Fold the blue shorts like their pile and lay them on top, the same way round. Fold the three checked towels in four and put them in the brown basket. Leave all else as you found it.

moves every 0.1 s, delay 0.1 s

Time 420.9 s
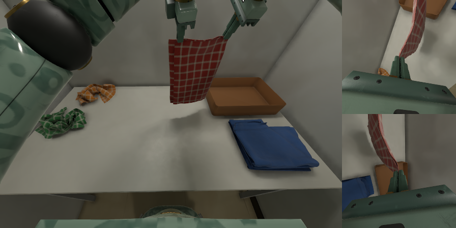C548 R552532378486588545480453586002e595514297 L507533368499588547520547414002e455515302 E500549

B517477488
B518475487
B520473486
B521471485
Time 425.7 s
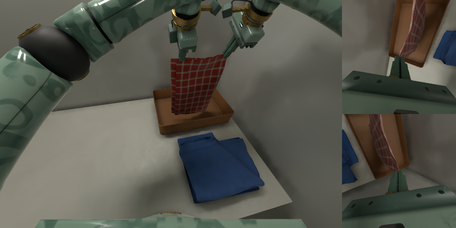C548 R555547371487590541480457588002e604520294 L509548361501590544520543412002e448522305 E500549

R499521503 L499521503
R498522508 L498522508500500500500
R496521513502500501500 L497521513503500500500
R496520517505500501500 L496520517505500501500
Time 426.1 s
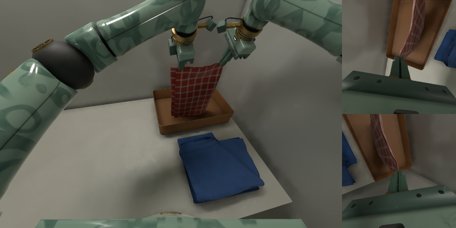C548 R554556373487590541480457588002e604525295 L509557363500590544520543412002e447528306 E500549

R496517520507501501500 L496517520506500501500
R495516522508501502500 L496516522507500501500
R494516522508500502500 L495516523508500501500
R495517522508500502500 L495517522508501502500
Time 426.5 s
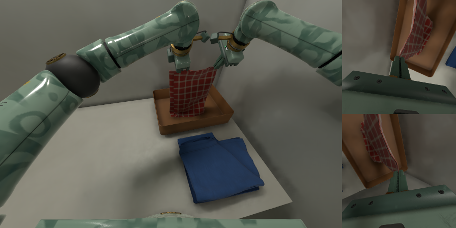C548 R552564382485586549481448584002e602531297 L507565372499585552519551416002e447534306 E500549

R495517520508500502500 L495517520508500502500
R495518519507500502500 L496518519507500501500
R496517518507500501500e494511504 L496517518507500501500
R496517518507500501500e494510503 L496517518507500501500
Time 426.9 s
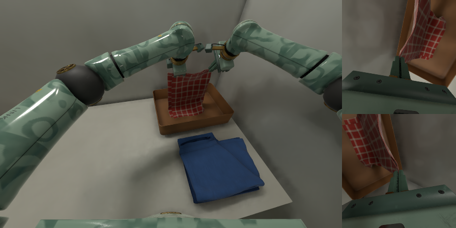C548 R550572391483580558482440578002e599538299 L504573381497580560517560422002e448540307 E500549

R496516517507500501500 L497516517507500501500
R496515516506500502500 L497515515506500501500
R497515514505500502500 L497515515505500501500
R497513513505500501500 L497514514504500500500
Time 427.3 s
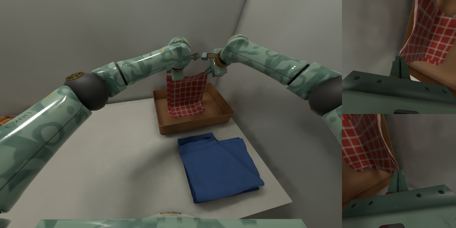C548 R549580398481574564484433573002e596543301 L503580388495574567516567428002e449544306 E500549

R497512513505500501500 L497513513504500500500
R497512512504500501500 L497511512504500501500
R497511512503501501500 L498511511504500501500
R498511511503501500500 L498511511503500500500
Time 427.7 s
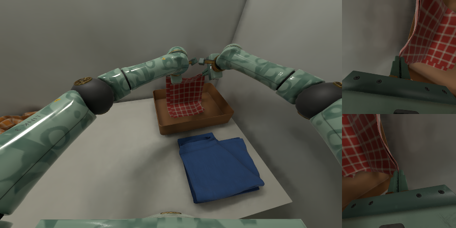C548 R547585404481570568485429569002e592547302 L502586394494570571515571431002e451547306 E500549

R497510510504500500500 L498511510503501500500
R498509509504500501500 L497509509503500501500
R499505505 L498505505502500501500
R500501502 L500501501501500500500
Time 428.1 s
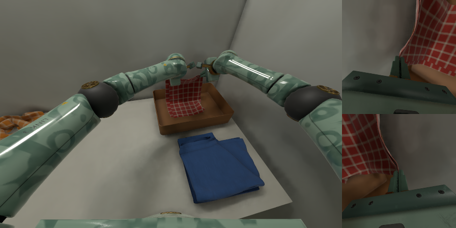C548 R546590408480567572486426565002e588550303 L501591398494567574515574434002e454550305 E500549

hold
R499499499
hold
hold
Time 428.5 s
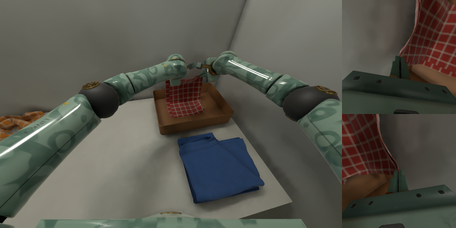C548 R546590409480567572486426565002e587551303 L501591398494567574515574435002e454550305 E500549

hold
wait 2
R499503504501500500500 L499503505502499501500
R498507509502500500500 L498507510
R498510508502500500500 L498510508502499501500
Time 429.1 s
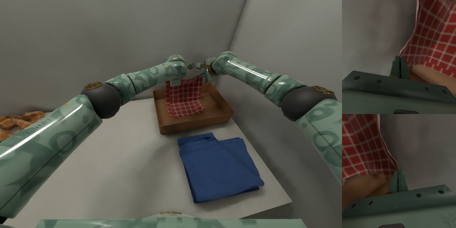C548 R546591410480566572485425565002e587551304 L500592400493566575515575436002e455550305 E500549

R500510503 L499510503
R501511496499500500500 L501512496499499500500
R502513490497500499500 L502513490497500500500
R504515484496500499500 L503515485496500500500
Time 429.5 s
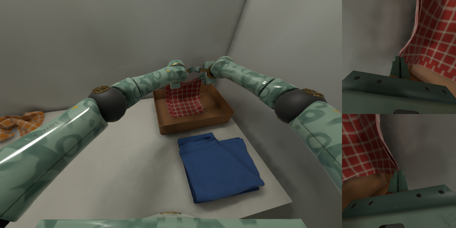C548 R546596410480566572485425565002e584553304 L500597400492566575515575435002e459552303 E500549

R504517481495500499500 L503517481495500499500
R504517480494500499500 L504517480494500499500
R503517481494500499500 L504518481494500499500
R504518482494500499500 L503518482494500498500
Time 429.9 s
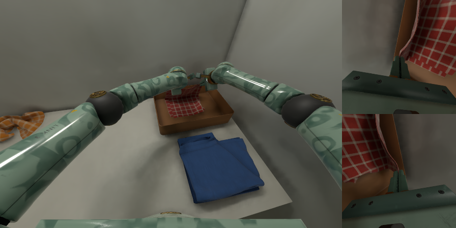C548 R548603403482572567484431570002e589556302 L502604393493571570516570430002e456556303 E500549

R504519482493499498500 L503518483493500498500e495505500
R504517482493500498500e507500497 L503517483493500499500
R503516483494500499500 L503516483494500499500
R503515485495500499500 L503515484495500499500
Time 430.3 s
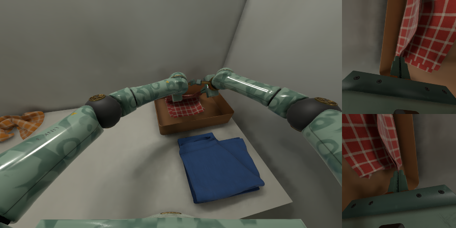C548 R549611395483578560482438576002e593557300 L504612385495578563517563424002e453559303 E500549

R503515485495500499500 L503515486495500499500
R502512486495500499500 L503513487495500499500
R503511487495500499500 L503512487495500499500
R503511489496500499500 L502511488496500499500
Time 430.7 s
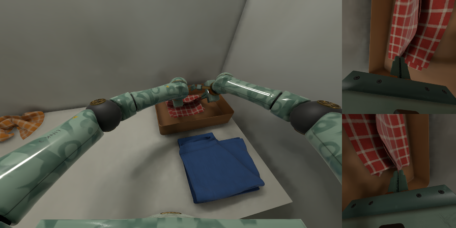C548 R551617390484583554481444580002e595558299 L505618380496582557518557420002e453562302 E500549

R502510490497500499500 L501509490497500499500
R501505494498500500500 L501505494498500500500
hold
R500499499
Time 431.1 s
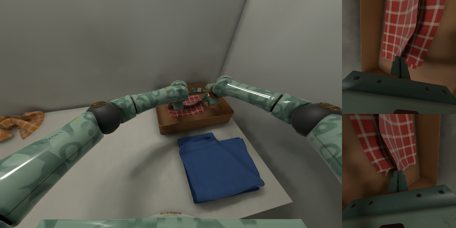C548 R552621387485585551481447583002e596559298 L506622377497584554519553418002e452564302 E500549

hold
hold
R500503498 L500503497
R500506497501500500500 L500506495
R500508496 L501509493501499501500
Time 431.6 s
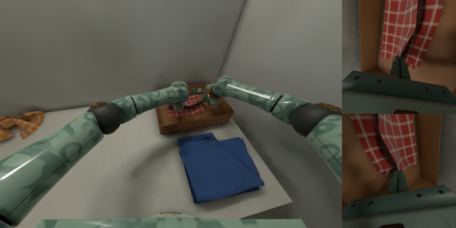C548 R552622386485585551481447583002e596560298 L506623376496584554519553418002e452564302 E500549

R500509495502500500500 L502510492501499502500
R500511493 L502512491502499502500
R501512493502500501500 L501513490502499502500
R501511493502500501500 L500512491
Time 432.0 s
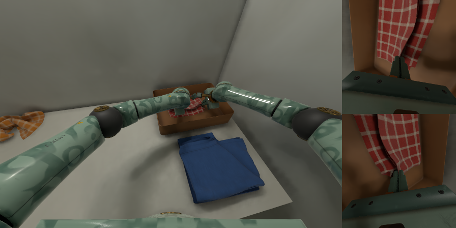C548 R552626384485583553481445581002e598562296 L506628373494583556518556419002e453567300 E500549

R501510493502500501500 L501510492502500500500
R501509494502500500500 L501510493502500500500
R501508495502500500500 L501508494
R500504497 L501504496501500500500
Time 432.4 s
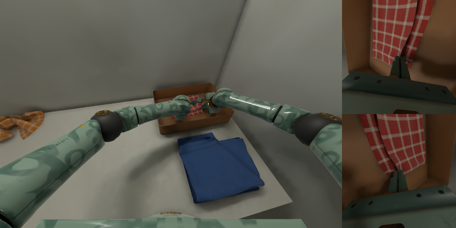C548 R552631382484581556482442579002e600565294 L507632370493581558518558421002e452571299 E500549

R500501498
hold
hold
R500500499500500500512 L500499500500500500512
hold
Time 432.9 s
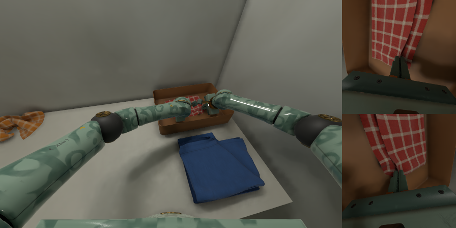C548 R552631381484581556482441579002e600566293 L507633369493581558518559421002e452571299 E500549

R500499500
hold
hold
hold
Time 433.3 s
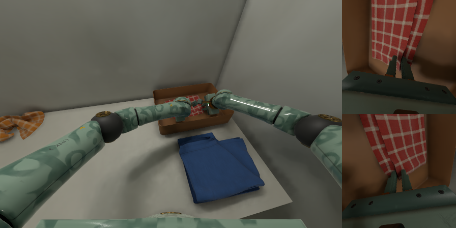C548 R552631381484581556482441579014e600566293 L507633369493581558518559421014e452571299 E500549

hold
hold
L500500499
hold
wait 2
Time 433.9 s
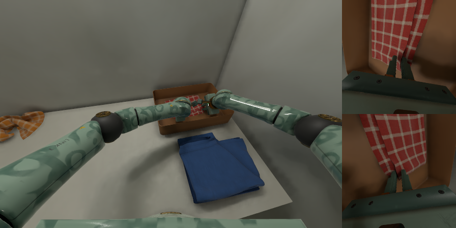C548 R552631381484581556482441579014e600566293 L507633369493581558518559421014e452571299 E500549

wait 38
R500499498 L500498498499500500500
R502496492497500499500 L502495493497500500500
R504493486494500499503 L503492488495500500503
R503489488494500499500 L502488489494500500500
R502486493494500499500 L501485493494500499500
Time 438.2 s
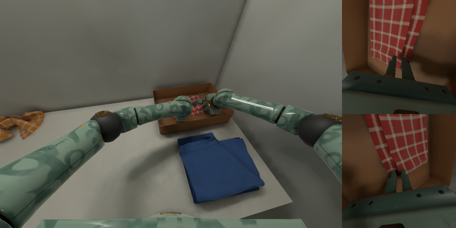C548 R553630378485583553481445581018e602564293 L508631366493583555518555419017e451571299 E500549

R500481496494500499500 L500480497494500499500e497487506
R500477497494500499505 L500476498494500499506
R501474497494500499500 L500473498494500499500
R501472497495500499500e500481506 L500471498495500499500
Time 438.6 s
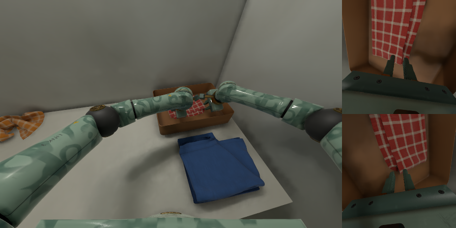C548 R554622376486588546481452586022e603559294 L508623364494588548519548414023e450566301 E500549

R500471498496500499500 L500470498496500499500
R500470498496500499504 L501470498496500499503
R501471497496500499500 L501470498496500499500
R501472497497500499500 L501471498497500500500
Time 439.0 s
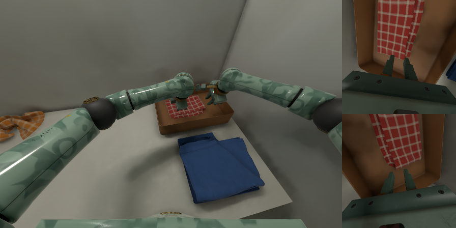C548 R554610375487591540480458589026e604552295 L508611364496591541520541411026e449560303 E500549

R501473497497500499500 L500473498497500500500
R500474498497500499503 L500475498497500500503
R500476498 L500477499498500500500
R500479498498500499500 L500479499498500499500
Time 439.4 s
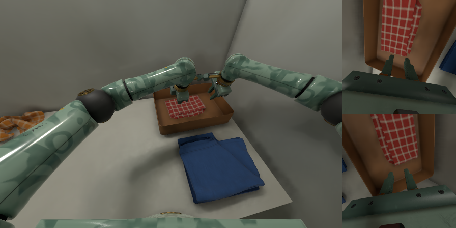C548 R554599374488593536480463591029e604546296 L509600363496593537520537409029e449554305 E500549

R501481498498500499500 L500481499
R500483498498500500500 L500483499498500500500
R500490499 L500490499
hold
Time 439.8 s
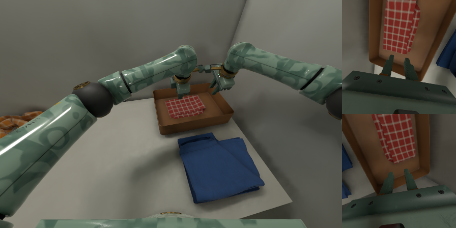C548 R554591373489594533479465592029e603541297 L509591363497594535520534408029e450550305 E500549

hold
R499499499
L498499499500499500500
L491497496500496499500
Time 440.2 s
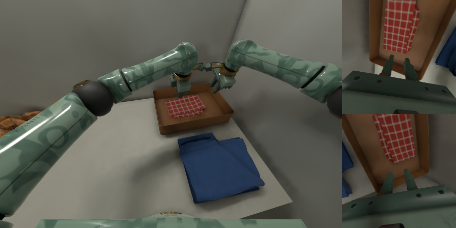C548 R554590373489594533479466592029e603541297 L509591363497594534520534408029e450549305 E500549

L482495494500492498503
L478494493500490497500
L476494493500490497500
L476494492500489497500
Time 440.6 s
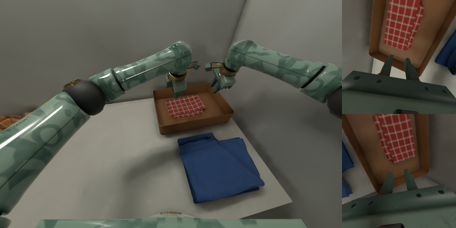C548 R554590373489594533479466592029e603541297 L503589361496594534530534411032e443549306 E500549

L475494492500488497500
L473494492499488496500
L470494492499487496500
L469494492500486496500
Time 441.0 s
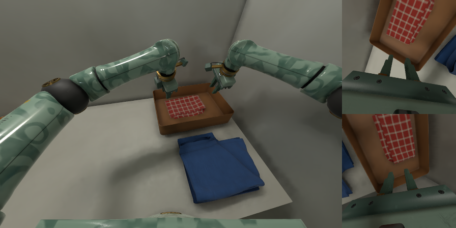C548 R554590373489594533479466592029e603541297 L492587358496594534546532417032e432548306 E500549

L467494491500485496500
L466495491499485496500
L463495491499484496503
L462496490499483496500
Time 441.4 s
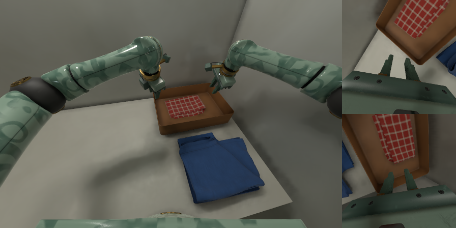C548 R554590373489594533479466592029e603541297 L478584354495594533565528429032e418546303 E500549

L461497490499483496500
L460498490500483495500
L459499490500482495500
L459500490500482495500
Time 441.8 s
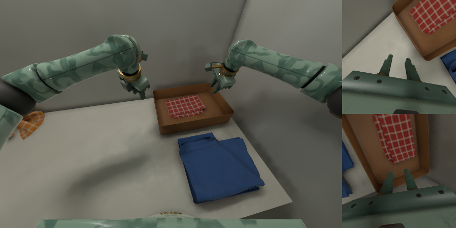C548 R554590373489594533479466592029e603541297 L461583350493595531582523448035e403543297 E500549

L458500491500482496503
L459501491500483496500
L459501491500483496500
L460501492500483496500
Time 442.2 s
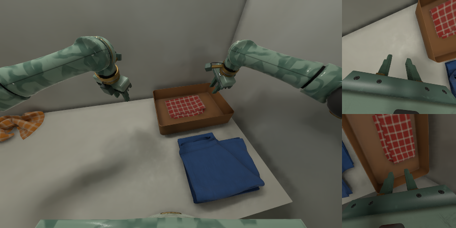C548 R554590373489594533479466592029e603541297 L444583346492595530594517472038e390542288 E500549

L462502493500483496500
L463502494500484496500
L465502494500485496500
L466503494501486496500
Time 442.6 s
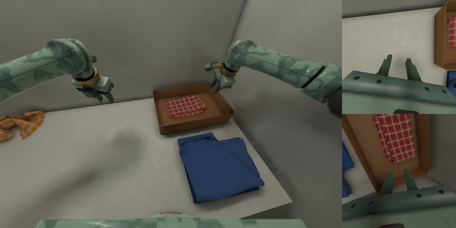C548 R554590373489594533479466592029e603541297 L427584342491596528599511496038e380542278 E500549

L468503494501487497500
L470503495500488497500
L472503496500488497500
L473503496500488497500
